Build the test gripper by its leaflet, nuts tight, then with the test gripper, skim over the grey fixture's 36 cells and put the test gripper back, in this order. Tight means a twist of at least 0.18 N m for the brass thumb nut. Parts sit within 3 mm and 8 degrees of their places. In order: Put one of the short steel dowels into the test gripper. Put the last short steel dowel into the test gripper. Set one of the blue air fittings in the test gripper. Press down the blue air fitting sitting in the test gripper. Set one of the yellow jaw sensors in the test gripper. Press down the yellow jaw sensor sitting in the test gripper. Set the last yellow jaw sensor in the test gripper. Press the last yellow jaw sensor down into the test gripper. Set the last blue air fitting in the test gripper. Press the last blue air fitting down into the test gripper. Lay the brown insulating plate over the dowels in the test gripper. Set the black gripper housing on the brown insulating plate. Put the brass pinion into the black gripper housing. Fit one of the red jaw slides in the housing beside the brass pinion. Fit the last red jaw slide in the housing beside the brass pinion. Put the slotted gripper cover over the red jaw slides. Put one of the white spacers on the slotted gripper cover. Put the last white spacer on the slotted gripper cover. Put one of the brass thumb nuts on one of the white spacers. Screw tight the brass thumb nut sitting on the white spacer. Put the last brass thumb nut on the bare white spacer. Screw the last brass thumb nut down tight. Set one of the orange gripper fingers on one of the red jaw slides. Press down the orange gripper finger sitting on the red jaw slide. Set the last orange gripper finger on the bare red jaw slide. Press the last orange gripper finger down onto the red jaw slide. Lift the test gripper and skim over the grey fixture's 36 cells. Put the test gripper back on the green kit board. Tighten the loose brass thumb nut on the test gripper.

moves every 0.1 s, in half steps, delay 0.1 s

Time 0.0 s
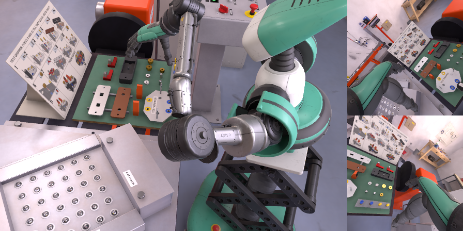C547 R525668540501600499409501541096t515488623i521606624m504606625r487607622l472604602e630622554 L496646448500600500591500459096t515512623i521394624m504394625r487393622l472396602e518634359

hold
Rm500498500
Ri498500500m500481499r500489501l500498501
Ri496500500m500456485r500458494l502476507
Ri495500500m502445462r502437467l506446496
Rm502459456r503449447l507439468
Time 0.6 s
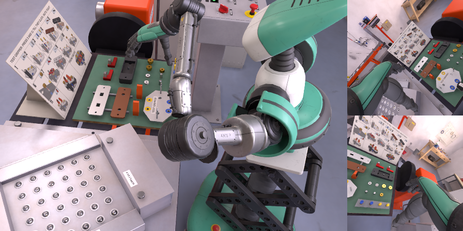C547 R525668540501600499409501541080t515488623i517606624m504561609r488563614l474577609e630622554 L496646448500600500591500459096t515512623i521394624m504394625r487393622l472396602e518634359

Ri498500500m502482469r502477457l505461455
Rl501489465
Rm500499494r500500496l500500486
Rm500500495r500500498l500502495
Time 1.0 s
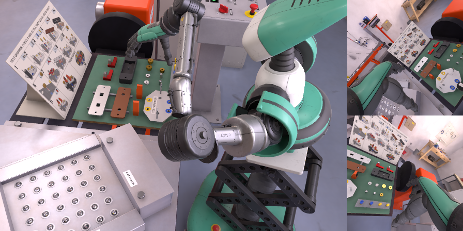C547 R525668540501600499409501541072t515488623i516605624m506543578r490540571l478538563e630622554 L496646448500600500591500459096t515512623i521394624m504394625r487393622l472396602e518634359

Rr500500498l500501497
Rr500500498 Li501500500r500511501l500502501
Rr500500498 Li502500500m501500500r500542494l502524507
Rr500500498l501500499 Li502500500m502500500r502563467l506554496
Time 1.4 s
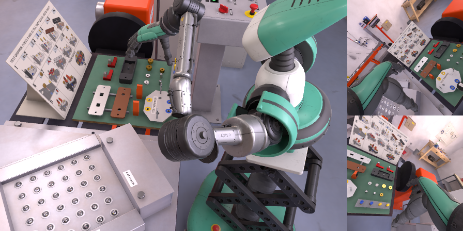C547 R525668540501600499409501541072t515488623i515605624m506544574r490540568l478539561e630622554 L496646448500600500591500459096t515512623i522395624m504394625r487410622l472402605e518634359

Lr503551448l507561468
Ll505539455
Rr500501499 Ll501511465
Ll500499484
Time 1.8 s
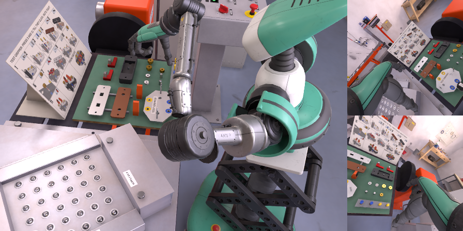C547 R525668540501600499409501541072t515488623i515605624m506544574r490540567l479539560e630622554 L496646448500600500591500459096t515512623i523394624m506394625r490461571l479462566e518634359

Lr500499495l500499494
R501492499e503490497 L501492499l501500497e482516513
R501478499e507472490 L504478499499500501500e459538532
R501470499e507458487 L501472499e452544548
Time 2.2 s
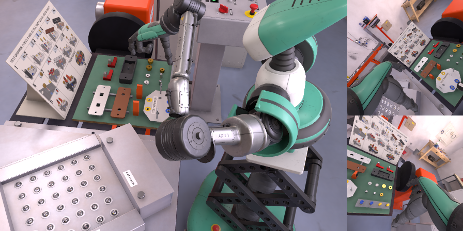C547 R525665540500600499409501541072t515488623i515605624m506544574r490540566l479539560e630619553 L496644448499600500591501458096t515512623i523394624m506394625r490460567l479461560e514637362

R500476500e504462490 L499478499e459548552
R499492501e500478494 L496492501e469548548
R499504501 L496504501e481534530
hold
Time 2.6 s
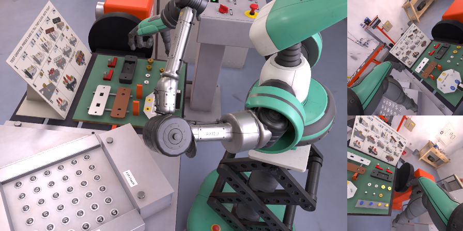C547 R525663540501600499409501541072t515488623i515605624m506543574r490540566l479539560e630614552 L496642448500600500591500459096t515512623i523394624m506394625r490460566l479461560e507646371

hold
hold
B500500501
B498500509
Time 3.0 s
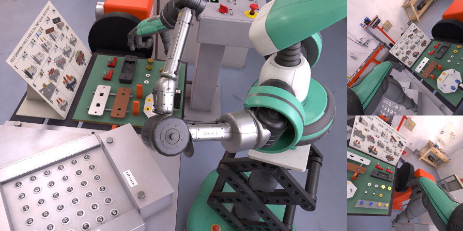C547 R525663540501600499409501541072t515488623i515605624m506543574r490540566l479539560e630614552 L496642447499600500591500459096t515512623i523394624m506394625r490460566l479461560e507646371

B494500523
B491500538
B488499552
B485499562
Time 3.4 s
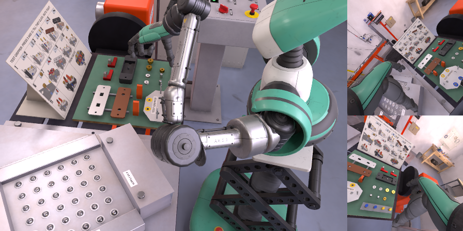C547 R518663529501600499405501531072t515488623i515605624m506543574r490540566l479539560e621614552 L498642434500600499595500468096t515512623i523394624m506394625r490460566l479461560e518646359

B484499568
B484499569
B485499565
B487500557
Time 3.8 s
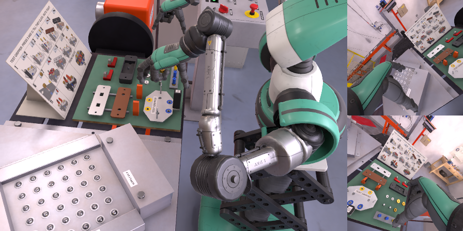C547 R508663506501600500401501512072t515488623i515605624m506543574r490540566l479539560e605614549 L508642409500600500599500488096t515512623i523394624m506394625r490460566l479461560e542646340

B490500546
B493500531
B496500514
hold
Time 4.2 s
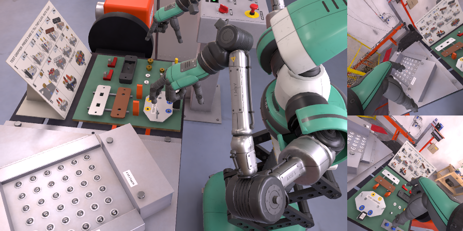C547 R505663494501600500400501502072t515488623i515605624m506543574r490540566l479539560e597614546 L515642397500600500600500498096t515512623i523394624m506394625r490460566l479461560e555646332

hold
hold
hold
hold
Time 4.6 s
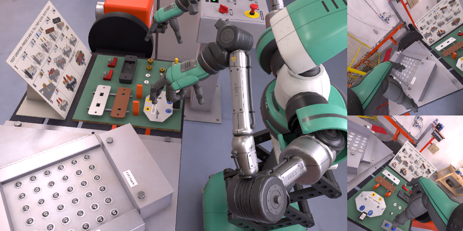C547 R505663494501600500400501502072t515488623i515605624m506543574r490540566l479539560e597614546 L514642398500600499600500498096t515512623i523394624m506394625r490460566l479461560e555646332

hold
hold
hold
L500502500499502499500
L497506503497508494500
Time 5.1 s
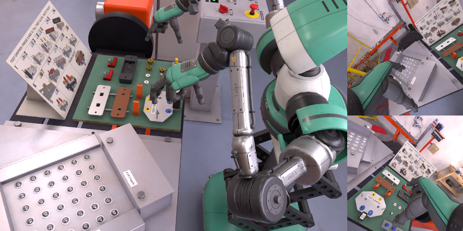C547 R505663494501600500400501502072t515488623i515605624m506543574r490540566l479539560e598614546 L515642398500600499600500497096t515512623i523394624m506394625r490460566l479461560e555646332

L494516508496518490500e499502501
L491524511493528487500e501500499
L489532514492538483500e499502501
L486538517493548479500e496510501
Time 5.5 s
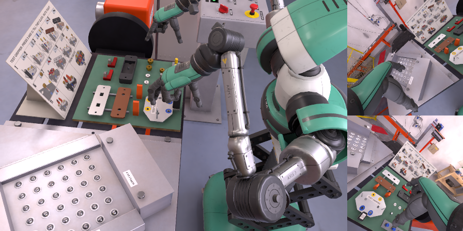C547 R505663494501600500400501502072t515488623i515605624m506543574r490540566l479539560e597614546 L513647400509599493597490478096t515512623i523394624m506394625r490460566l479461560e555647333

L483544520494556477500e494512503
L480548520499560479500e496512501
L479550521506564480500e496506504
L476550521511566483500e496508504
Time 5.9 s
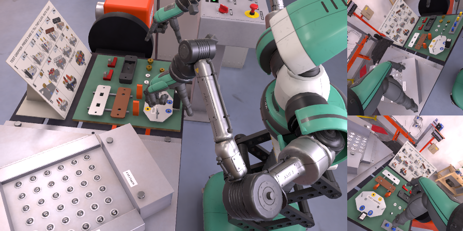C547 R505663494501600500400501502072t515488623i515605624m506543574r490540566l479539560e597614546 L509657404520597485575475439096t515512623i523394624m506394625r490460566l479461560e553649334

L472550520518564487500e496508504
L466554520523560492500e497516500
L460552517527556499500e496516501
L455550514530550504500e494516503
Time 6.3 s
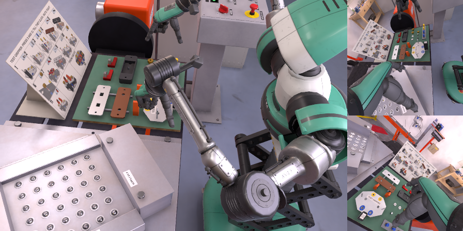C547 R505663494501600500400501502072t515488623i515605624m506543574r490540566l479539560e597614546 L502669408521597490538482409096t515512623i523394624m506394625r490460566l479461560e552651335

L453544513532542510500e499508501
L455544508532534513500e501510499
L455538503530526516500e501508499
L455538500525520517500e496510501
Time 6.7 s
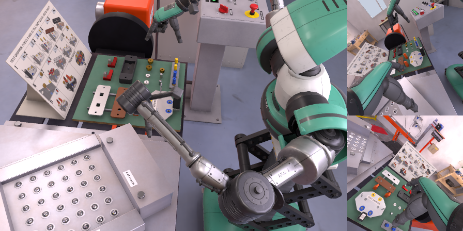C547 R505663494501600500400501502072t515488623i515605624m506543574r490540566l479539560e598614546 L492678411512599508513506401096t515512623i523394624m506394625r490460566l479461560e552653335

L456530498521514518500e496508501
L463524497515510516500e500508500
L473516496511506514500e500504500
L483512497507504510500e500504500
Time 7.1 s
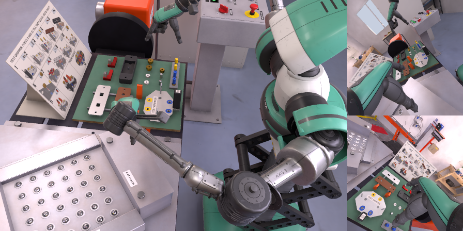C547 R505663494501600500400501502072t515488623i515605624m506543574r490540566l479539560e598614546 L483684411502598519503519402096t515512623i523394624m506394625r490460566l479461560e551655336

L492506497504500504500e501502499
hold
hold
hold
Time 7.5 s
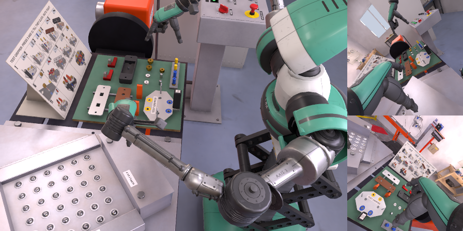C547 R505663494501600500400501502072t515488623i515605624m506543574r490540566l479539560e598614546 L482685410500598521502521402096t515512623i523394624m506394625r490460566l479461560e551655335

hold
hold
hold
L501498499
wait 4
R500498508
R501496521501504501500
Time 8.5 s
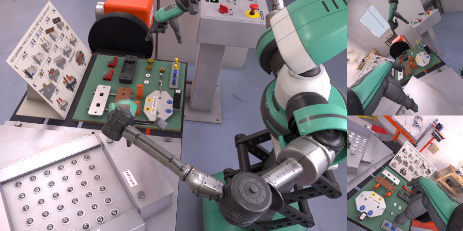C547 R505663495501600500400501502072t515488623i515605624m506543574r490540566l479539560e598614547 L482684410500598521502521402096t515512623i523394624m506394625r490460566l479461560e551655335

R503494537500506503500e521506510
R504494552500508503500e530510513 L501498501
R505492565501510504500e532518519
R510496575501512504500e538524521
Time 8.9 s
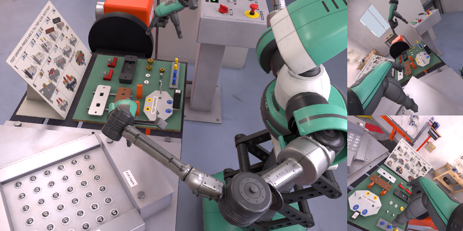C547 R505662505498600500400498508072t515488623i515605624m506543574r490540566l479539560e603617550 L482684410500598521502521402096t515512623i523394624m506394625r490460566l479461560e551655335

R512498581499512504500e541530524
R515506584497512503500e542538526
R517512582497510503500e539544526
R518522575496508501500e535552527
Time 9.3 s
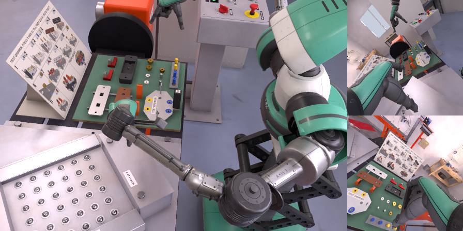C547 R508663523495600498401496517072t515488623i515605624m506543574r490540566l479539560e612625555 L482684410500598521502521402096t515512623i523394624m506394625r490460566l479461560e551655335

R517530565496506501500
R514538551496502499500
R510546535496498499500e511562520
R504548518496494499500e500570520
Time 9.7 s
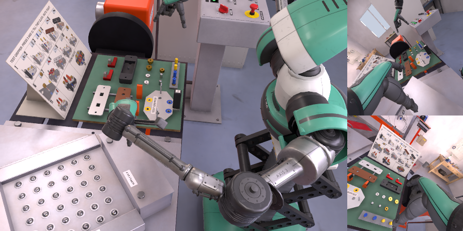C547 R511671534495600493402496518072t515488623i515605624m506543574r490540566l479539560e617638561 L482684410500598521502521402096t515512623i523394624m506394625r490460566l479461560e551655335

R496550501497488497500e489568517
R490548487497484497500e479560513
R486544474500482497500e470556510
R483538463503482497500e465546507
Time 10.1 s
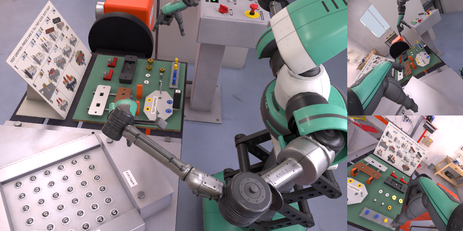C547 R509681532497600491400498508072t515488623i515605624m506543574r490540566l479539560e613651564 L482684410500598521502521402096t515512623i523394624m506394625r490460566l479461560e551655335

R483534457503480497500e460538503
R482526456504480499500e463532500
R483522457507480499500e462524498 Le499498499
R485516459508482500500e465516498
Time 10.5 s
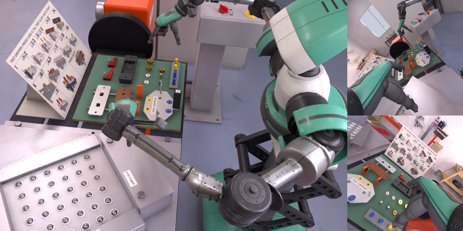C547 R506687523501600494400500493072t515488623i515605624m506543574r490540566l479539560e604659564 L482684410500598521502521402096t515512623i523394624m506394625r490460566l479461560e551655335

R487510465507484501500e470508498
R492510469506486500500e479504498
R493504476506490500500
R496502484504494501500
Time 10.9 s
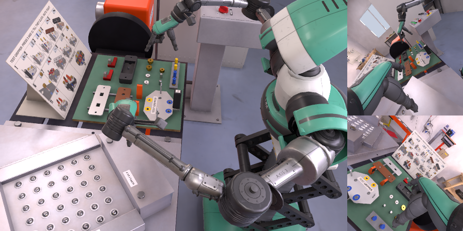C547 R503689516500600499402500482072t515488623i515605624m506543574r490540566l479539560e599660563 L482684410500598521502521402096t515512623i523394624m506394625r490460566l479461560e551655335

hold
R500500500500498500500
hold
hold
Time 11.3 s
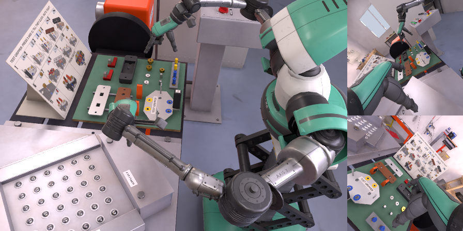C547 R503690516500600500402500481072t515488623i515605624m506543574r490540566l479539560e598660563 L482684410500598521502521402096t515512623i523394624m506394625r490460566l479461560e551655335

R501510499t500502501i500498501 L508508497t500498501i500505501m500502500
R504524499t500507501i500493501 L516516496t500493501i500511501m500508500
R506546497t500512501i500488501 L513530496t500489501i501514501m500512500
R506562497t500514501i500488500 L507538499t500487501i501511500m500512500
